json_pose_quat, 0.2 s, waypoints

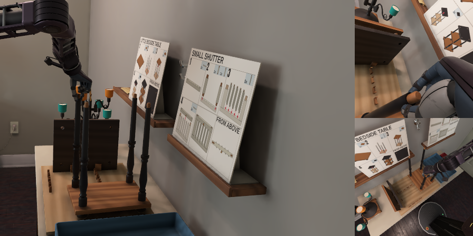R 446 -8 414, -2 0 -100, 73 68 -1, 5, tips 11 28 104, 13 55 105, 5 37 60, -8 34 53, -17 33 48. Base. Camera 271 -1473 707, 36 91 -23, 93 -35 9
{"arm": {"position": [0.446, -0.008, 0.414], "rotation": [0.007, -0.399, -0.917, 0.003], "gripper": 0.005, "thumb": [0.011, 0.028, 0.104], "index": [0.013, 0.055, 0.105], "middle": [0.005, 0.037, 0.060], "ring": [-0.008, 0.034, 0.053], "little": [-0.017, 0.033, 0.048]}, "base": [0.000, 0.000, 0.000]}

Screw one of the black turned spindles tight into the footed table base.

{"arm": {"position": [0.448, -0.008, 0.415], "rotation": [0.004, -0.614, -0.789, -0.001], "gripper": 0.000, "thumb": [0.014, 0.039, 0.100], "index": [0.014, 0.044, 0.102], "middle": [0.005, 0.037, 0.057], "ring": [-0.008, 0.034, 0.051], "little": [-0.018, 0.033, 0.047]}}
